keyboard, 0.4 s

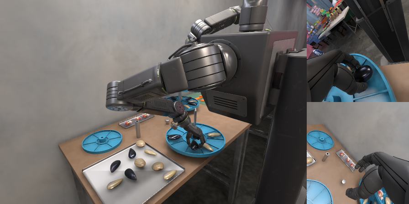R 130 153 876, 0 100 0, -78 0 62, 49, tips 13 9 104, 20 70 105, 5 70 105, -8 34 55, -18 33 50. L 175 492 687, 0 100 0, -97 0 26, 30, tips 12 -18 104, 19 -61 105, 5 -60 105, -8 -35 48, -18 -34 43. Base. Camera 566, -2 35 94, 100 5 0

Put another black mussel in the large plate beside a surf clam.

L> f5 e1 x14 thumb -1 2 1 little 0 -1 -1
